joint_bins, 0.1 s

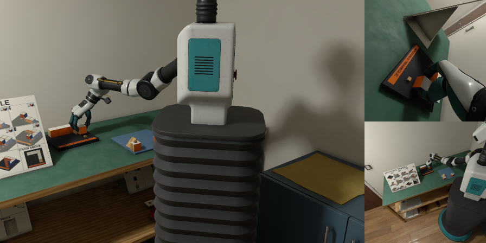R joints 44 24 46 47 -67 -75, 612 -404 57, 17 -15 -97, 66 75 0, 31, tips 15 23 124, 23 68 125, 6 69 125, -10 43 56, -22 42 51. Torso joints 453. Base. Camera -100 1121 639, 14 -94 -32, -99 -15 1

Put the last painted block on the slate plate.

129 128 125 128 129 126 43 128 128 128 128 128 128 128 128 128 128 128 128 128 128 128 128 128 128 128
